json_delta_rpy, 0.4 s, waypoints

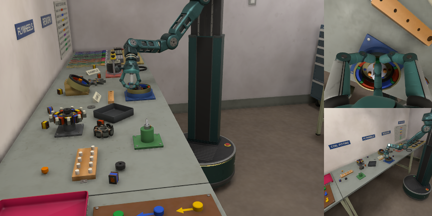R 575 -256 833, 9 -5 -99, -85 -52 -5, 11, tips 0 -15 136, 11 6 136, -11 6 136. Base. Camera 2051 518 1321, -87 -35 -34, -36 93 -2

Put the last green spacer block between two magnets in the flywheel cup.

{"arm": {"position": {"x": 0.2, "y": -0.4, "z": 0.0}, "grip": 0.16, "thumb": {"thumb_x": 0.0, "thumb_y": -4.4, "thumb_z": 1.0}, "index": {"index_x": 6.4, "index_y": 3.7, "index_z": 0.1}, "middle": {"middle_x": -7.0, "middle_y": 3.7, "middle_z": 0.5}}}
